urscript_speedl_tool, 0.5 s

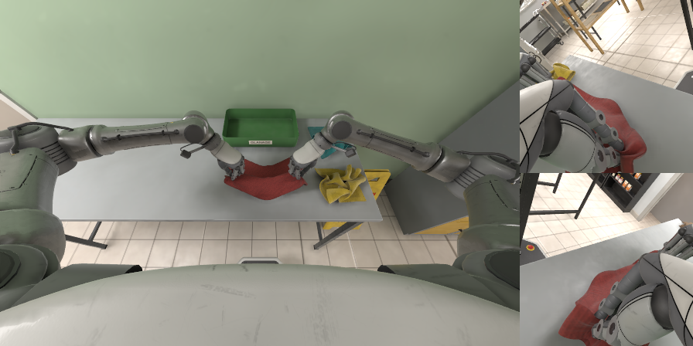R 155 574 358, 0 100 -1, -92 0 -39, 0, tips 17 43 135, 22 58 136, 6 57 136, -11 52 132. L -103 572 355, 1 100 0, -93 1 37, 0, tips 17 -42 135, 27 -53 135, 5 -53 136, -11 -51 132. Base. Head 0 57. Camera 1454, 0 84 54, 100 0 0

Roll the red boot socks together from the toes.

speedl(in_tool([-0.073, -0.031, -0.007, 0.00, 0.00, 0.00]), a=5) # right
rq_move(255) # right
set_thumb([0.000, 0.000, 0.000]) # right
set_index([0.000, 0.000, 0.000]) # right
set_middle([0.000, 0.000, 0.000]) # right
set_ring([0.000, 0.000, 0.000]) # right
speedl(in_tool([-0.074, 0.029, -0.007, 0.00, 0.00, 0.00]), a=5) # left
rq_move(254) # left
set_thumb([0.000, 0.000, 0.000]) # left
set_index([0.000, 0.000, 0.000]) # left
set_middle([0.000, 0.000, 0.000]) # left
set_ring([0.000, 0.000, 0.000]) # left
set_base([0.000, 0.000, 0.000])
set_head([0.00, 0.00])
